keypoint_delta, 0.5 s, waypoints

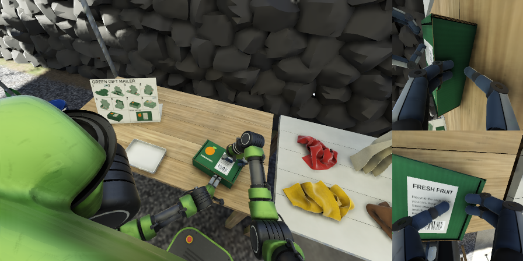R 212 796 399, 20 98 -1, 95 -19 -24, 26, tips 0 -23 130, 12 21 131, -12 20 131. L 106 836 313, 47 50 73, -27 87 -42, 20, tips 0 21 145, 12 -16 145, -12 -16 145. Base. Head 32 52. Camera 1681, 0 79 61, 100 0 0

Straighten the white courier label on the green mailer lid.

R477508465492503491512497489t500489506i500500500m500500501 L502501503498509495504490505i500488504m500490503 B500500500 E499500
